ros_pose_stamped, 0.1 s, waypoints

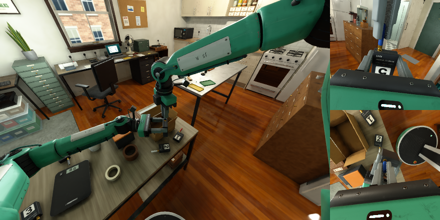R 518 0 362, -1 -2 -100, -87 -49 2, 9. L 503 1 306, -1 -100 1, -100 1 0, 54. Base. Head 0 40. Camera 141 1 709, 76 0 -65, 0 -100 0
right_pose: {position: {x: 0.5182, y: 0.0002, z: 0.3622}, orientation: {x: 0.863, y: -0.504, z: -0.002, w: 0.010}}
right_gripper: {position: 0.0088}
left_pose: {position: {x: 0.5031, y: 0.0008, z: 0.3062}, orientation: {x: 0.495, y: -0.500, z: 0.498, w: 0.506}}
left_gripper: {position: 0.0542}
base: {forward: 0.0000, left: 0.0000, turn_left: 0.000}
head: {pan: -0.001, tilt: 0.698}

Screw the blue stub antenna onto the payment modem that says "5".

right_pose: {position: {x: 0.5180, y: 0.0009, z: 0.3629}, orientation: {x: 0.628, y: -0.778, z: 0.005, w: 0.011}}
right_gripper: {position: 0.0066}
left_pose: {position: {x: 0.5024, y: 0.0017, z: 0.3066}, orientation: {x: 0.496, y: -0.502, z: 0.499, w: 0.504}}
left_gripper: {position: 0.0444}
base: {forward: -0.0002, left: 0.0006, turn_left: -0.001}
head: {pan: 0.001, tilt: 0.698}
